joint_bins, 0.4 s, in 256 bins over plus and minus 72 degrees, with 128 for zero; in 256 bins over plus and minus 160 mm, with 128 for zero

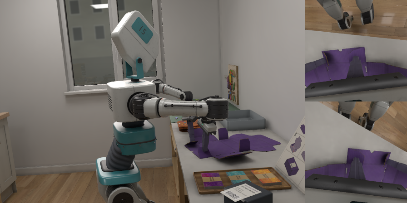R joints 90 41 -98 115 90 -69 74, 398 -85 40, 0 25 -97, 1 97 25, 0. L joints 91 41 -99 115 92 -68 72, 398 83 40, -1 -25 -97, 1 97 -25, 0. Torso joints 307. Base. Camera -211 -1413 559, 25 95 -17, 96 -26 -7

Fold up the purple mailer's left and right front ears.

139 130 134 128 141 113 115 0 138 129 135 129 138 116 118 30 130 128 128 128
